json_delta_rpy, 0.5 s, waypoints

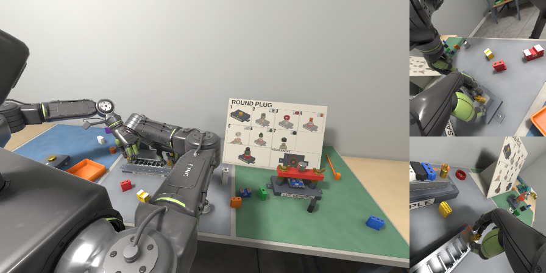R 517 41 946, 0 0 -100, 66 -75 0, 23, tips 15 27 124, 24 66 125, 6 66 125, -10 41 65, -22 40 58. L 471 212 945, 0 0 -100, 16 99 0, 24, tips 15 -28 124, 24 -66 125, 7 -66 125, -10 -41 64, -22 -39 58. Base. Camera -27 -326 1463, 79 31 -52, 37 -93 2

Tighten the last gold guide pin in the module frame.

{"right": {"position": {"x": -0.9, "y": -0.4, "z": 0.9}, "rotation": {"roll": -0.2, "pitch": 0.1, "yaw": 46.7}, "thumb": {"thumb_x": -0.7, "thumb_y": -0.3, "thumb_z": 0.1}, "index": {"index_x": 0.0, "index_y": 0.1, "index_z": 0.0}, "middle": {"middle_x": 0.0, "middle_y": -0.1, "middle_z": 0.0}, "ring": {"ring_x": 0.0, "ring_y": 0.1, "ring_z": 1.3}, "little": {"little_x": 1.0, "little_y": -0.9, "little_z": 2.1}}, "left": {"position": {"x": -1.2, "y": -1.8, "z": 0.3}, "rotation": {"roll": -0.2, "pitch": 0.1, "yaw": 46.5}, "thumb": {"thumb_x": 0.2, "thumb_y": -0.1, "thumb_z": 0.0}, "index": {"index_x": -0.2, "index_y": -0.4, "index_z": -0.2}, "middle": {"middle_x": 0.0, "middle_y": -0.4, "middle_z": -0.2}, "ring": {"ring_x": 0.0, "ring_y": 1.1, "ring_z": 1.9}, "little": {"little_x": 0.6, "little_y": 0.0, "little_z": 0.7}}, "base": {"forward": -0.1, "left": -0.1, "turn_left": 0.0}}
